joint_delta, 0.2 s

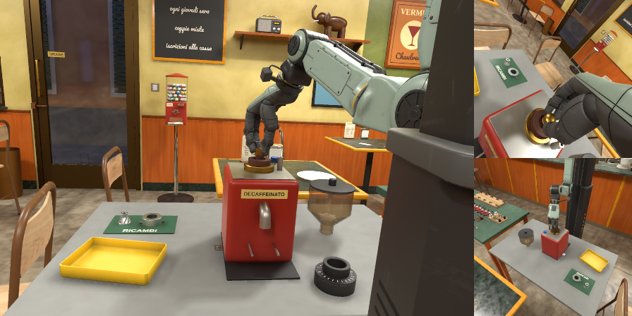R joints -27 -3 118 6 -78 -10, 470 247 280, 0 0 -100, 79 61 0, 15, tips 20 38 149, 31 72 150, 8 72 150, -14 51 68. Torso joints 835. Camera -325 216 418, 97 11 -21, 12 -99 5

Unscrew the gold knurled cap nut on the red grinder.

R549523475620461311485t502519494i498491497m500493497r500499500
